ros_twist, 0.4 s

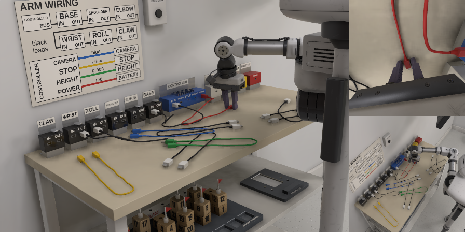R 702 -196 13, 3 -16 -99, 98 18 0, 24. Base. Camera -255 920 460, 72 -63 -31, -67 -74 -6

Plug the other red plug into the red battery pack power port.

twist: {linear: {x: 0.000, y: -0.001, z: 0.009}, angular: {x: 0.00, y: 0.00, z: 0.00}}
gripper: {position: 0.000}
cmd_vel: {linear: {x: 0.000, y: 0.000}, angular: {z: 0.000}}
